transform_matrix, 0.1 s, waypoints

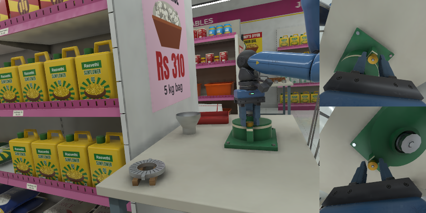R 303 -93 936, 0 -1 -100, 53 85 0, 37. L 304 90 935, 0 0 -100, 91 41 0, 37. Base. Camera 246 954 1140, 43 -89 -14, -90 -42 -9
right matrix: -0.847 0.531 0.004 0.303 0.531 0.847 -0.006 -0.093 -0.007 -0.003 -1.000 0.936; gripper: 0.037
left matrix: -0.415 0.910 0.000 0.304 0.910 0.415 0.004 0.090 0.004 0.002 -1.000 0.935; gripper: 0.037
base: 0.000 0.000 0.000

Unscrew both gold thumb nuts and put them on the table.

right matrix: -0.313 0.950 0.000 0.303 0.950 0.313 -0.002 -0.093 -0.002 0.000 -1.000 0.936
left matrix: 0.261 0.965 0.001 0.304 0.965 -0.261 0.001 0.090 0.001 0.001 -1.000 0.934
base: 0.001 0.001 0.001
